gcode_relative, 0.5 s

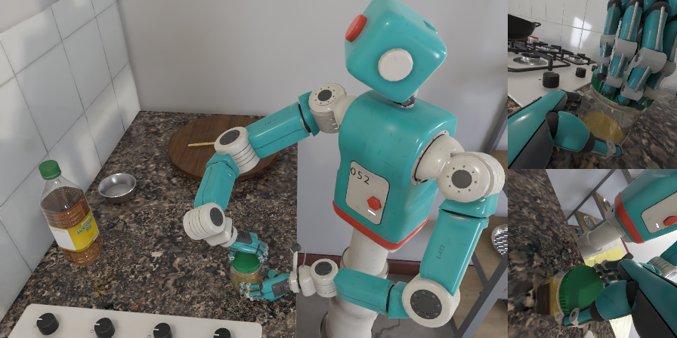R 288 -123 89, -1 0 -100, -91 41 1, 59, tips 10 -5 82, 14 63 83, 2 64 83, -9 61 80, -18 58 72. L 286 -107 34, 13 -92 -37, -99 -13 -3, 58, tips 10 4 82, 14 -64 83, 3 -63 83, -8 -61 81, -18 -59 72. Camera 610 297 748, -50 -61 -62, -77 64 -1

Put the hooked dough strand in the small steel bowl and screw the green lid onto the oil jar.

T1 G91 G1 X-0.5 Y1.4 Z-0.1 A-0.1 B-0.2 C-25.0 S43.7
T1 M100 (thumb) -0.1 -2.4 0.8
T1 M100 (index) -0.4 1.4 -0.1
T1 M100 (middle) 1.2 0.8 1.0
T2 G91 G1 X0.2 Y0.4 Z0.0 A0.0 B0.0 C0.0 S43.2
